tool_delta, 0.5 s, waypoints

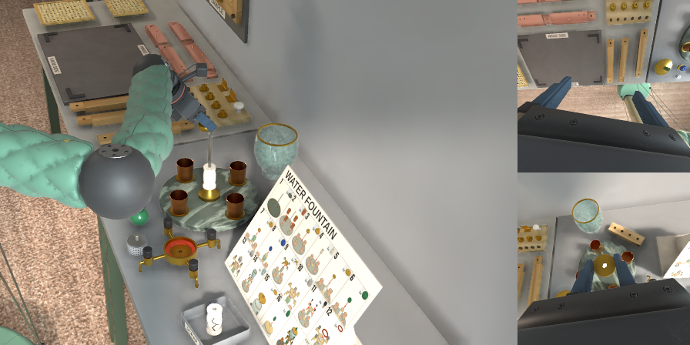R -79 915 1471, 55 76 34, 53 0 -85, 37. L -347 708 2036, 0 100 0, 11 0 -99, 110. Base. Camera 1185, 3 58 81, 100 -5 0

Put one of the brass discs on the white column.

R507475532498500502490 L500501499500500500500 B500501500
